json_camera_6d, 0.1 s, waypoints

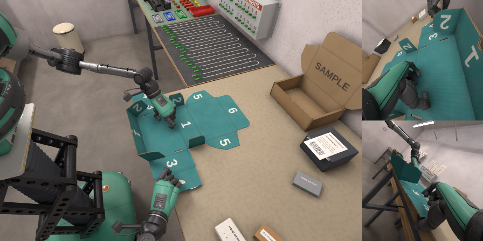R -39 215 715, 27 2 96, 9 -100 -1, 28, tips 16 17 107, 16 76 107, 6 43 74, -10 40 66, -21 39 60. L -69 15 901, 4 64 77, -74 -50 46, 28, tips 17 -17 106, 16 -77 107, 6 -43 75, -10 -40 66, -22 -39 59. Base. Camera 693, -4 -65 -76
{"right": {"position": [-0.039, 0.215, 0.715], "rotation": [-0.960, -0.087, 0.267, 0.088, -0.996, -0.008], "gripper": 0.028, "thumb": [0.016, 0.017, 0.107], "index": [0.016, 0.076, 0.107], "middle": [0.006, 0.043, 0.074], "ring": [-0.010, 0.040, 0.066], "little": [-0.021, 0.039, 0.060]}, "left": {"position": [-0.069, 0.015, 0.901], "rotation": [-0.672, 0.586, -0.452, -0.739, -0.495, 0.457], "gripper": 0.028, "thumb": [0.017, -0.017, 0.106], "index": [0.016, -0.077, 0.107], "middle": [0.006, -0.043, 0.075], "ring": [-0.010, -0.040, 0.066], "little": [-0.022, -0.039, 0.059]}, "base": [0.000, 0.000, 0.000]}

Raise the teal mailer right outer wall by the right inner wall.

{"right": {"position": [-0.046, 0.179, 0.690], "rotation": [-0.980, -0.015, 0.200, 0.017, -1.000, 0.009], "gripper": 0.028, "thumb": [0.016, 0.017, 0.106], "index": [0.016, 0.077, 0.107], "middle": [0.006, 0.043, 0.074], "ring": [-0.010, 0.040, 0.066], "little": [-0.021, 0.039, 0.058]}, "left": {"position": [-0.069, 0.020, 0.907], "rotation": [-0.673, 0.583, -0.455, -0.739, -0.498, 0.455], "gripper": 0.029, "thumb": [0.016, -0.017, 0.106], "index": [0.015, -0.076, 0.108], "middle": [0.006, -0.043, 0.075], "ring": [-0.010, -0.040, 0.067], "little": [-0.021, -0.039, 0.060]}, "base": [0.000, 0.000, 0.000]}
